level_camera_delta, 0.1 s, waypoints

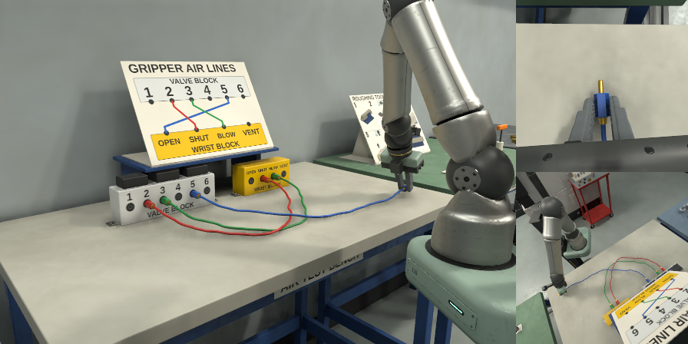R 446 352 1251, 29 91 31, 73 0 -69, 17. Base. Camera 1262, 0 24 97, 100 0 0

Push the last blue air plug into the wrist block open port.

R470466493500484500483 B501500499
